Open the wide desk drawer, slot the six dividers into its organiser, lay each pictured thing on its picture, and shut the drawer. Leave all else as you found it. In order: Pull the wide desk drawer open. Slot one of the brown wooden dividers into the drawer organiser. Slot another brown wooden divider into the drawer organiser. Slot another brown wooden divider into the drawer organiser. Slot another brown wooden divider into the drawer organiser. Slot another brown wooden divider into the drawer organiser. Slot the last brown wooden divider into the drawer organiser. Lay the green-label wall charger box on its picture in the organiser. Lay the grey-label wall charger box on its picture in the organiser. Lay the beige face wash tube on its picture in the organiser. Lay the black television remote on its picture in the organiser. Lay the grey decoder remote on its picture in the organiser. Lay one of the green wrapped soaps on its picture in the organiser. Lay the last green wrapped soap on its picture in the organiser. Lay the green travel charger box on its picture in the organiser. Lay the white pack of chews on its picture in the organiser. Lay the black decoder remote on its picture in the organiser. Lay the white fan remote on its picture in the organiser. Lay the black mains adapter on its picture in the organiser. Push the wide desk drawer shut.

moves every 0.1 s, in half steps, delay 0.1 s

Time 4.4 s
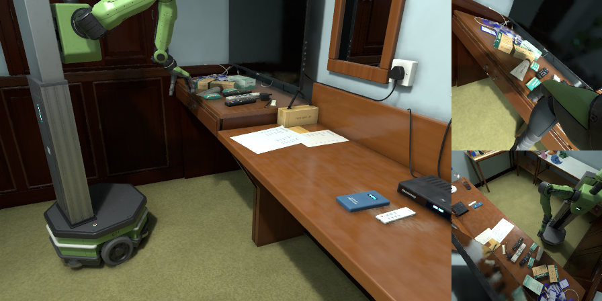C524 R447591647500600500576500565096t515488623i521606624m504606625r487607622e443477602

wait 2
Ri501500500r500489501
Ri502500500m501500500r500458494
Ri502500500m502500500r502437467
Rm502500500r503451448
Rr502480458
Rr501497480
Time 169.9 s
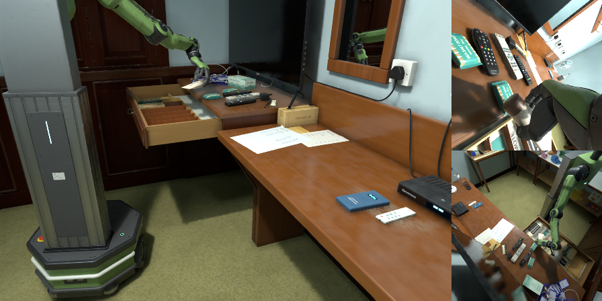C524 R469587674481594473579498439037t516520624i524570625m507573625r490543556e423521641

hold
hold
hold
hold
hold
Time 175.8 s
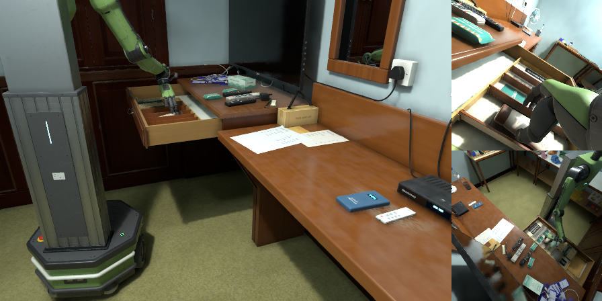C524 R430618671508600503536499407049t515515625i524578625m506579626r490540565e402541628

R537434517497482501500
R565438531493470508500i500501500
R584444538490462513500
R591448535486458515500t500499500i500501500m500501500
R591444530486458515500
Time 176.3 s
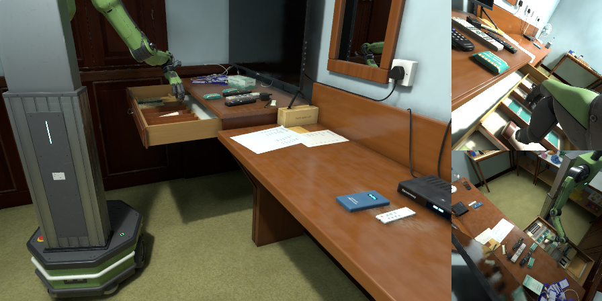C524 R444602677503600499556498417051t515514625i524580625m506580626r490540566e412535631

R593440524486460515500t500499500i500501500
R591436519484460516500
R590432513484460516500t500499500i500501500m500501500
R587432507485460514500
R582434499485464514500t500499500
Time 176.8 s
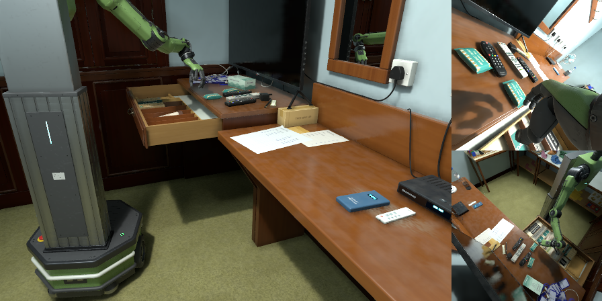C524 R465588682492599486580498440053t515513625i524581626m506581626r490540566e421526636

R566444494487472511500
R547458495490480508500
R523478497495488504500
R507492500
hold
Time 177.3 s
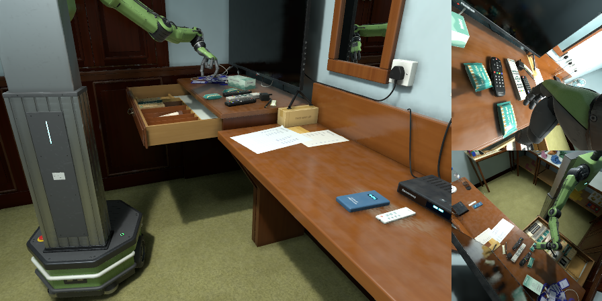C524 R480575682488596474592501460054t515512625i524581626m506581626r490540566e429517639

hold
B501500499
B506500493
B516500482
B528499466
R501502503 B540498452
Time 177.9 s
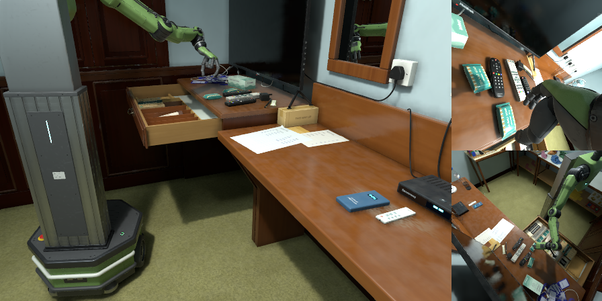C524 R482575681488596474591500459054t515512625i524581626m506581626r490540566e429517640

B550497441
B558496434
R502502501 B563495427
B567495423
R501502498500502500500 B569495422
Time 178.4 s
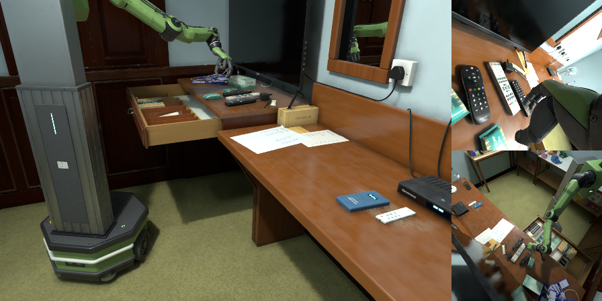C524 R501575674483596477580500440054t515512625i524581626m506581626r490540566e441517644

B568495423
B565495426
B560495433
R499498497 B553496442
B543497453
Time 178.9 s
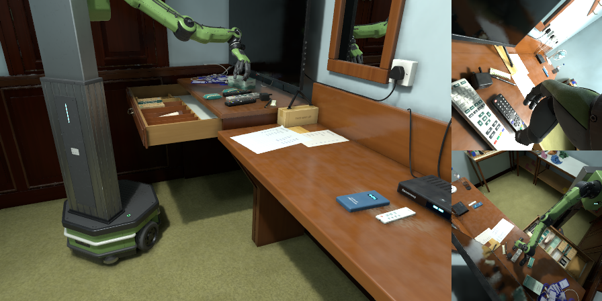C524 R523576659477596483560500420054t515512625i524581626m506581626r490540566e457517646

R498498499500498500500 B533498465
B522498477
R497496501
hold
R496496500
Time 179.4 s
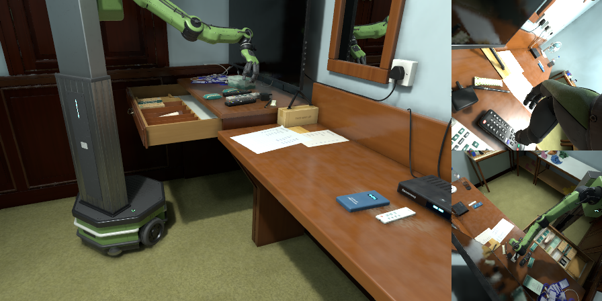C524 R531576651475596485551500414054t515512625i524581626m506581626r490540566e464517646

hold
hold
hold
hold
hold
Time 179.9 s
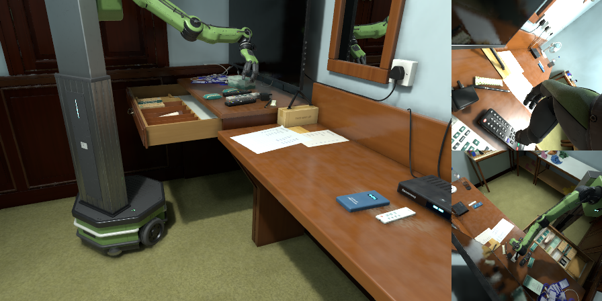C524 R531575652475596485551500414054t515512625i524581626m506581626r490540566e464517646

hold
hold
hold
R500524500503500495500t500499500i500501500m500501500 B500500500
R500550500504500489500m500502500
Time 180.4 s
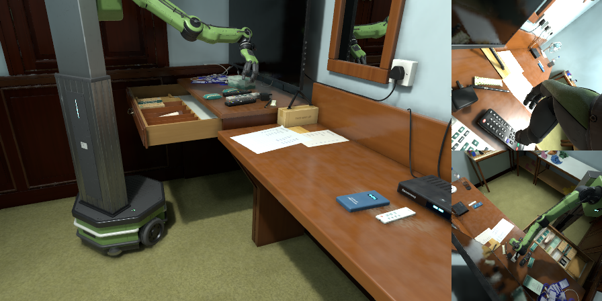C524 R531575651475596485551500414054t515512625i524581626m506581626r490540566e464517646

R497576501507500483500
R499586502511502481500t500499500i499501500
R498584499512502479500
R498574499512500479500
R497556498510500483500
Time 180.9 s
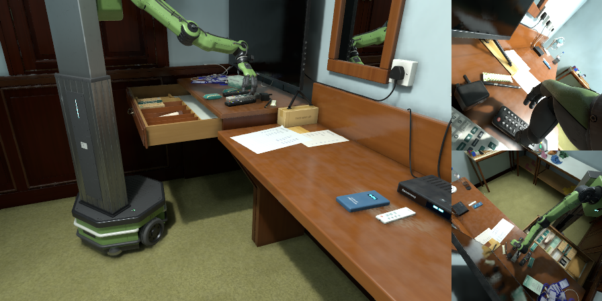C524 R531593651489599493550500414057t515511625i523583626m506583626r490540566e459523646

R496538500508500486500t500504500i500496500m500496500
R497520505506500490500t501505499i500498499m500497499
R496508507t501516498i500493499m500492498r500500498
Rt500504500i500498500m500497500r499500500
Rt500497501i500500501m500500501r500500501
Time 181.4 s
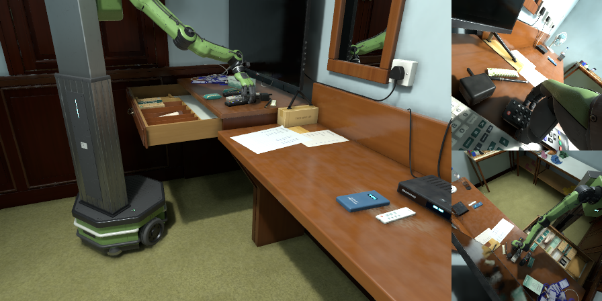C524 R531602652499600500550500414046t515518624i523579625m506579625r490540565e455527643

Rt500494501r500500501
Rt501511498i500494499m500495499r500500499
Rt502527494i499487498m500488497r500500497
Rt503536488i499482496m500483495r500500497
Rr500500497
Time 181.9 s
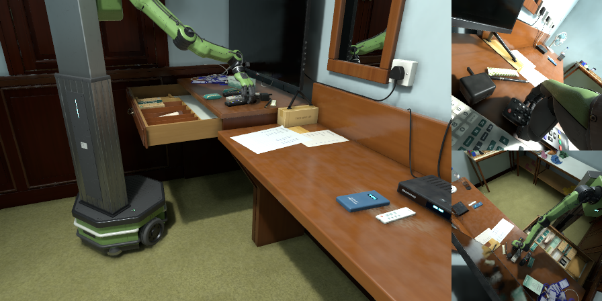C524 R530603652499600500550500414040t516521624i523576625m506576625r490540564e455527643

Rt502533489i499481496m499482495r500500497
Ri498481496r500500497
Rr500501497
Rr500501497
hold
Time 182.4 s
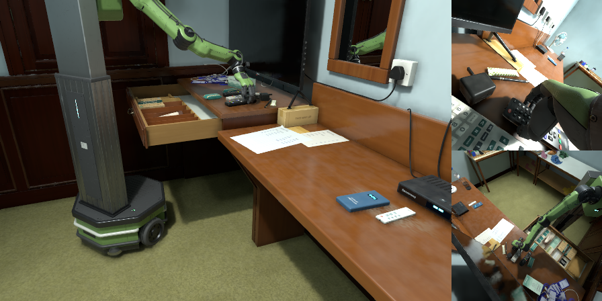C524 R530603652499600500550500414039t515522624i523576625m506575625r490541560e455527643

R501488503499500502500t504534488r500501498
R501468503494500506500
R502446504489500510500
R502430501486500515500m500483494r500501499
R501418503487500518500
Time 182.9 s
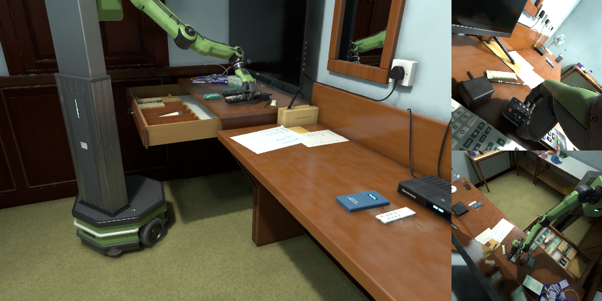C524 R531597652496600496550498414039t516522624i523576625m506575625r490542557e457526643

R502414501488502516500
R502422501491502516500
R500438500493500512500
R500458500496500507500
hold
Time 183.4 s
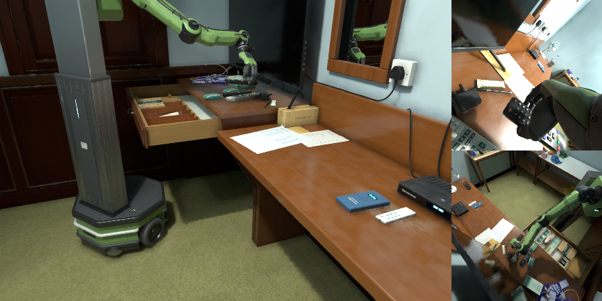C524 R531577652482598486550497414039t516522624i523576625m507575625r490543556e462519644

hold
hold
hold
hold
hold
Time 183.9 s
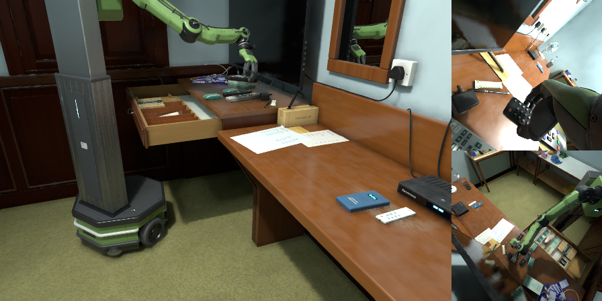C524 R531575652481597486550497413039t516522624i523576625m507575625r490543556e462519644

R497498501
hold
hold
hold
B498500501
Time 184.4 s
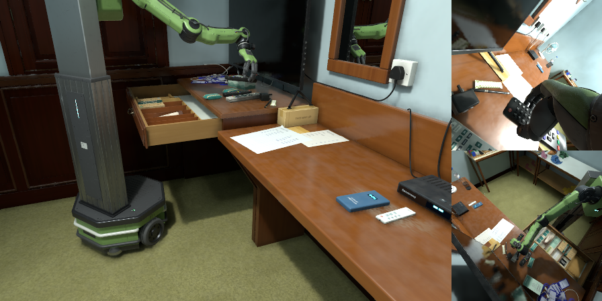C524 R530575652481597486550497413039t516522624i523576625m507575625r490543556e462519644

B490500505
B479500510
B467500515
B458500518
B449499523
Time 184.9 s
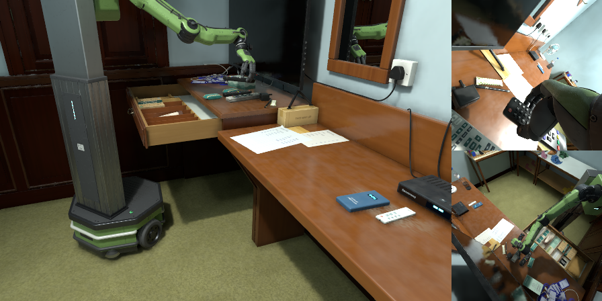C524 R526575651482597485553497415039t516522624i523576625m507575625r490543556e457519639

R498498499 B441499528
R499500502 B436498531
R498498499 B433498533
B431498535
B430498534
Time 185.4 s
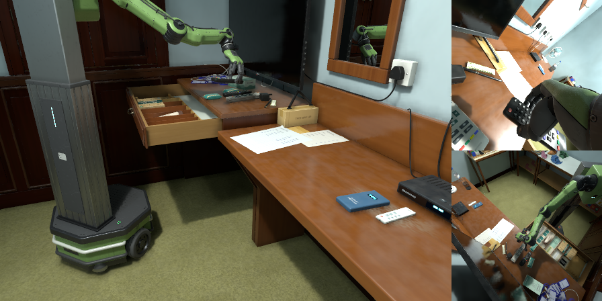C524 R511575643484597483561497421039t516522624i523576625m507575625r490543556e445519626

B432498534
B436498532
B442498529
B449499526
R501500503499500502500 B458499521
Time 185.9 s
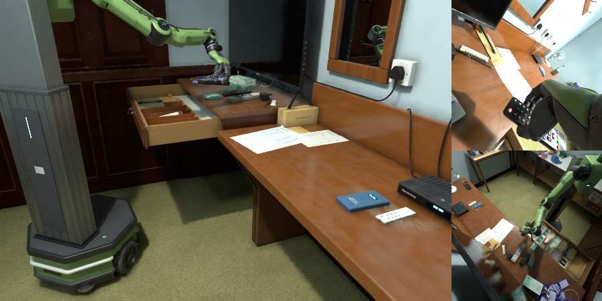C524 R495575632486597482570497429039t516522624i523576625m507575625r490543556e432519607

B468499516
R502500501 B479500511
B490500504
hold
hold
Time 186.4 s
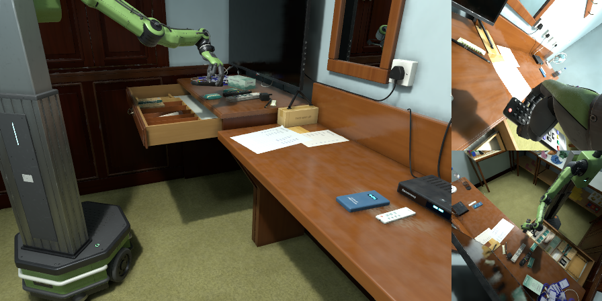C524 R489575625486597481574497433039t516522624i523576625m507575625r490543556e427519597

hold
hold
hold
hold
hold
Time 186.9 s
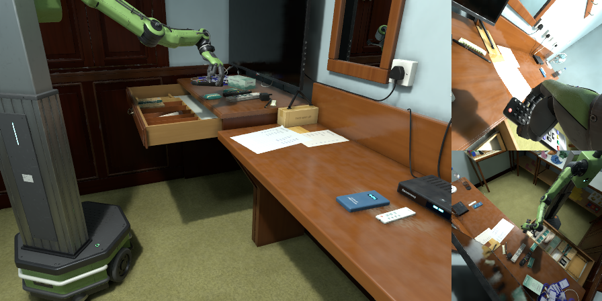C524 R489575626486597481574497433039t516522624i523576625m507575625r490543556e427519598

R487518506504504493500
R472538509509508484500
R453560509514510476500
R440570507521514473500
R427576501525518473500
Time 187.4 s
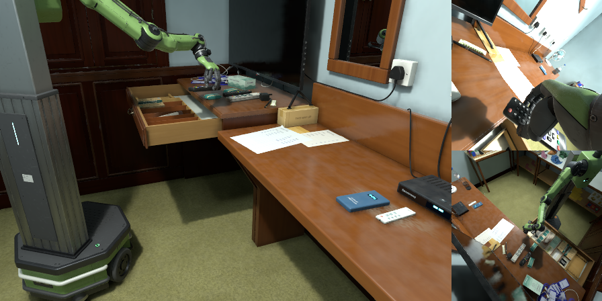C524 R485582628495599487570494429039t516522624i523576625m507575625r490543556e423524594

R421572496528520477500
R414568489530520480500
R408564483532522484500
R406556478533524487500
R410550475530526492500
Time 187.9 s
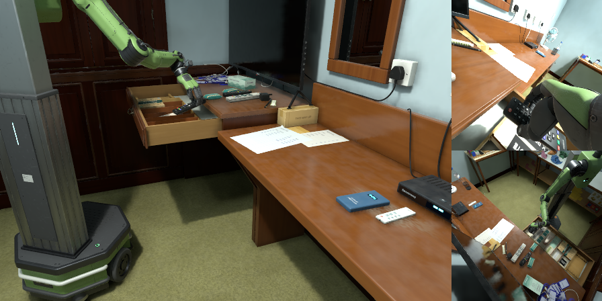C524 R464600627515598511556501417039t516522624i523576625m507575625r490543556e411537577

R437546481520520498500
R464542490510510503500t502533488i499482496
R485526498502504504500
R495510501
hold
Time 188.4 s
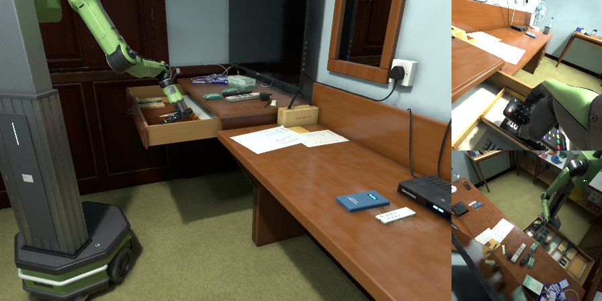C524 R451611623520595524544513411039t515522624i524575625m507575625r490543556e403541568

hold
hold
hold
hold
R501508498502502501500
R502518497503504499500
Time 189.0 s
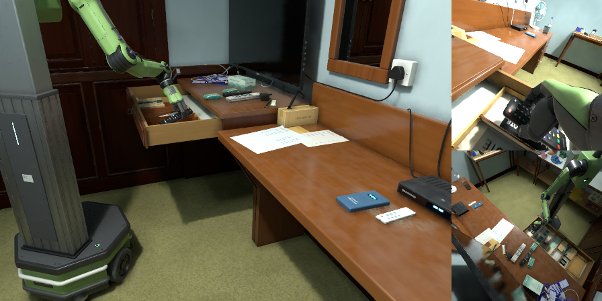C524 R451611623520595524544513411039t515522624i524575625m507575625r490543556e403541569

R501526498501504503500
R502526501500502504500
R499526502t504533488m499482493
R499526502499500506500
R500526500497500505500
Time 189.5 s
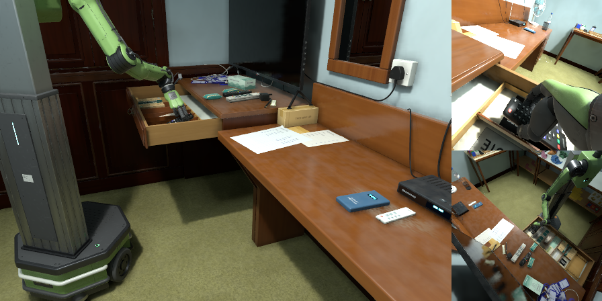C524 R451618622518595524542515410039t516522624i524575625m507575625r490543556e402542572

R500526500497500505500
R500524500498500503500
R500520500498500503500
R500512500
hold
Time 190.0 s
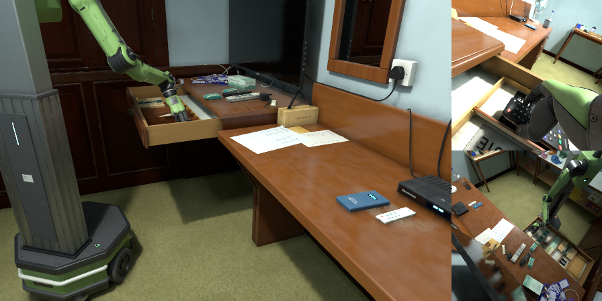C524 R451624622514597522541514410039t516521624i524575625m507575625r490543556e401543576

R497500501500500500500
hold
Rt502526493i498487498m499487496
R500500500t500509498i499495499m500495499
Rt500499500i500501500m500501500
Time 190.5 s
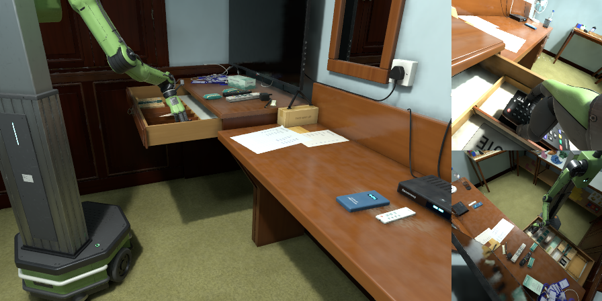C524 R451624622514597522541515410039t516521624i524576625m507575625r490543556e401543577

Rt500498500i501502500m500502500
Rt500497500i500503500m500503500
Rt500495500i500503500m500503500
Rt499491500i500504500m500504500r500498504
Rt499490501i500502500m500502500r500499505
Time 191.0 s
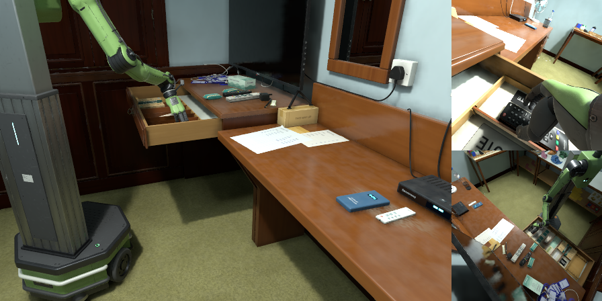C524 R451624622514597522541515410045t516520624i524580625m507580625r490543556e401543577

R500496500t498490501i500499500m500499500r500499505
R499478502502500497500t498490501r500499505
R501458503502500492500t498490500m500499500r500499505
R510436499503500488500t499499500
R524428495505498484500t500502500i500501500m500502500
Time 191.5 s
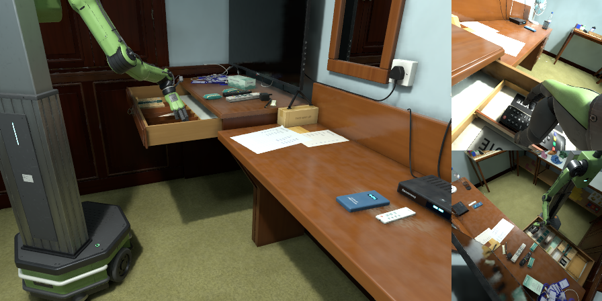C524 R451619623518596523542514410057t515508624i524580626m507580625r490541565e401543574

R554436495504494481500
R584450491502492480500t501500500i500503500m500503500
R602456492502492480500
R602456492502490480500t500498500i500503500m500503500
R600450491502490480500
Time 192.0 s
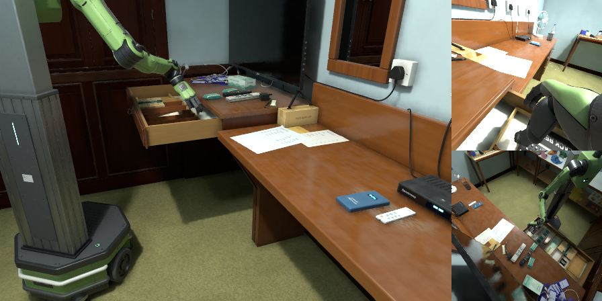C524 R470604621532591527548509413058t515510625i524583626m507583625r490541566e411536568

R597446489502490480500t500498500i500503500m500503500
R593444492502490480500t500498500
R586444492501492482500t500498500
R569452494502492485500
R547466495502494489500
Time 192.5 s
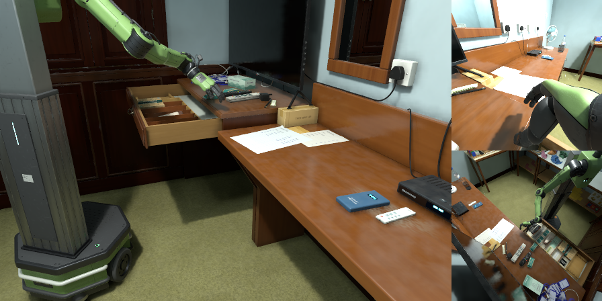C524 R496589620544583533557501418064t515507625i524586626m507586625r490541566e423525566

R524482495
hold
hold
R498498499
hold
R498498499500500500500 B507500498
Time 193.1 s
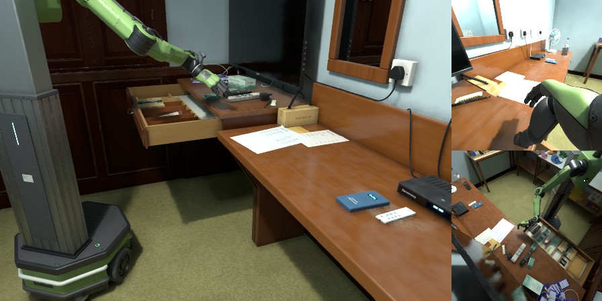C524 R499587619546582533558500419064t515507625i524586626m507586625r490541566e424524566

B518500496
B531500493
B542500491
B552499489
B560499487
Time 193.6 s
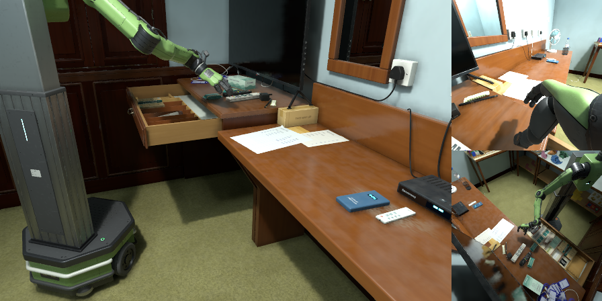C524 R503586629547582532557500418064t515507625i524586626m507586625r490541566e427524575

B565499486
B567499487
B566499486
B563499487
B557499488
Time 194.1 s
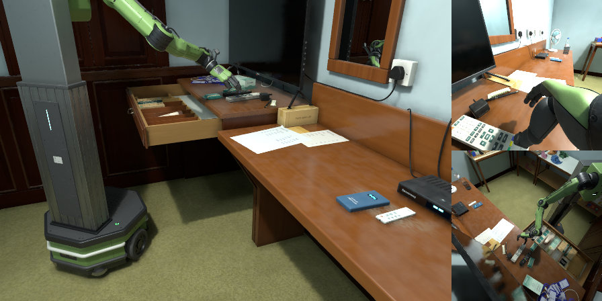C524 R515587652548582530552500415064t515507625i524586626m507586625r490541566e435524601

B548500490
B537500493
R499498497 B526500495
B513500496
hold
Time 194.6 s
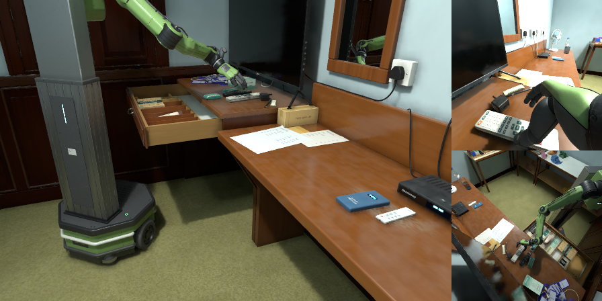C524 R522587667549582528550500413064t515507625i524586626m507586625r490541566e442524620

hold
hold
hold
hold
R504516505495502509500
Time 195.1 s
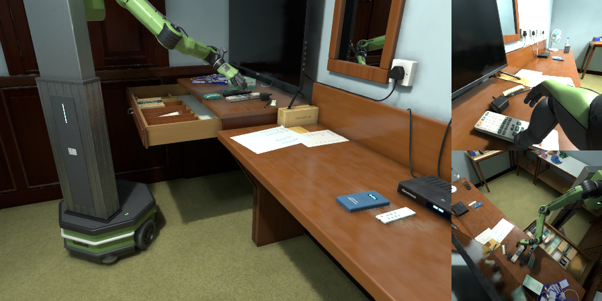C524 R522587666549582528550500413064t515507625i524586626m507586625r490541566e442524620

R506532506491504516500
R507544509488504521500
R508544510487502522500
R506536506488500521500
R502526504491500516500
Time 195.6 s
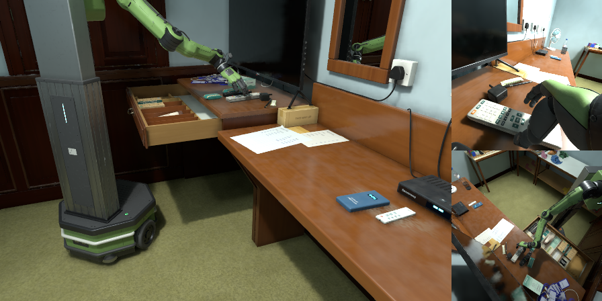C524 R523596668536591519548500412064t515507625i524586626m507586625r490541566e441527633

R502520501495500513500
R500516500495500513500
R500514500495500513500
R502510501497500510500
R500506500
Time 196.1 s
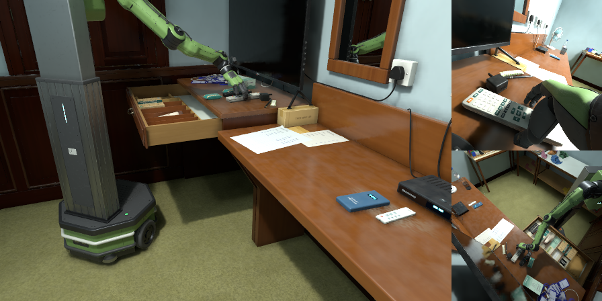C524 R523601668525596514548501412064t515507625i524586626m507586625r490541566e442526644

R498502499499500502500
hold
Rt500504500i500496500m499496500
Rm499495500
Rt500504500i500495500m500495500
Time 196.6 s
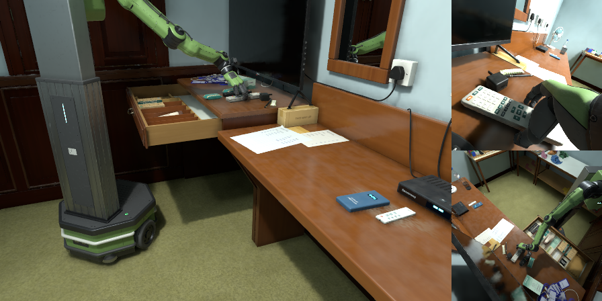C524 R523602668524596514548501412058t515510625i524583626m506583625r490541566e443526646

Rt500504500i500495500m500495500
Rt500504500i500495500m500495500
Rt500504500i500495500m500495500
Rt500504500i500494500m500495500
Rt500504500i500494500m500495500
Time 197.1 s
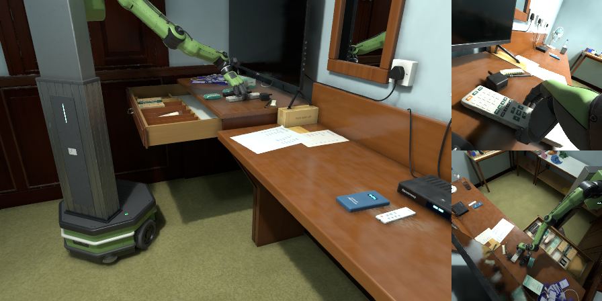C524 R523602668524596514548501412047t515514625i524576626m506576625r490541566e443526646

Rt500505499i499497499m500498499
Rt501520496i499492498m500493497r500500498
Rt502533492i498486497m500487496r500500497
Rt503536490i498483496m500484495
R500498500t504536490i498481496m499482495r500500497
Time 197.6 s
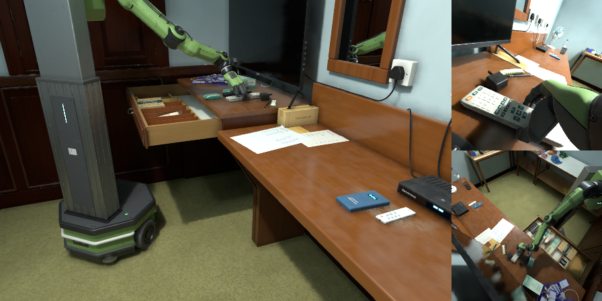C524 R523602668524596514548501412043t515517624i524575625m507575625r490541563e443526646

Rt504535489i498480495r500500497
hold
Rt504536489r500501497
hold
hold
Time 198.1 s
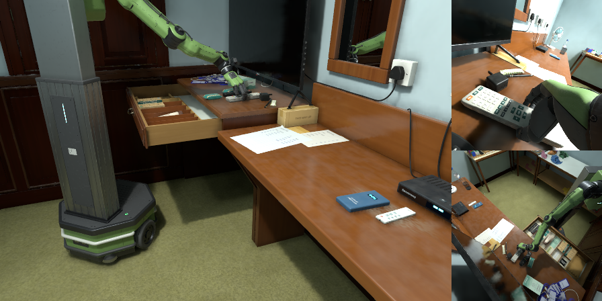C524 R523602668524596514548501412042t515517624i524574625m506574625r490541559e443526646

Rr500501498
hold
R500498500
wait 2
R500488500499500497500
R500476500499500495500
R497466501500500488500
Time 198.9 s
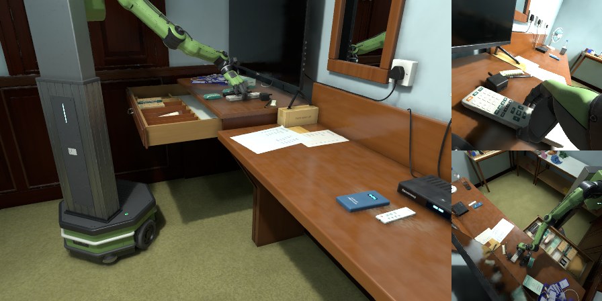C524 R524600668525596513548500412042t515517624i524574625m506574625r490543557e443526645

R496460500502502485500
R497456498507502481500
R497454498508500479500
R497458498508500482500
R497466501506500485500
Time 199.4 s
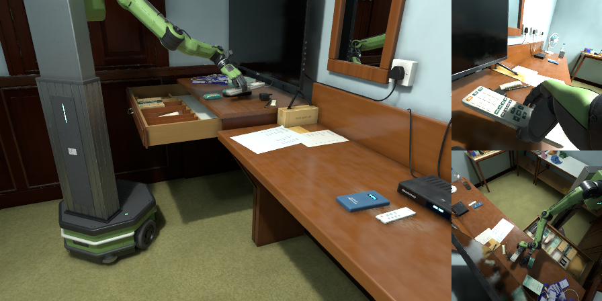C524 R523590667539591517547496412042t515517624i524574625m506574625r490543557e442526633

R499480502
hold
hold
hold
hold
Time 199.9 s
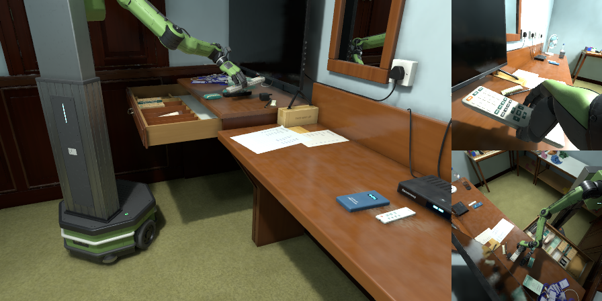C524 R523586668543588518547496412042t515517624i524574625m506574625r490543557e443525628

hold
B497500501
B490500504
B480500510
B469500515
B458499520
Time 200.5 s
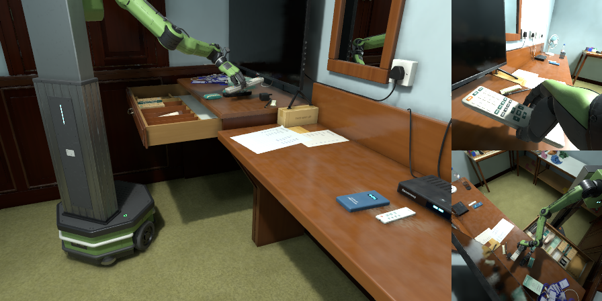C524 R521587666543588519548495413042t515517624i524574625m506574625r490543557e442525626

B449499525
B442498528
R498498499 B437498529
B433498531
B430498532
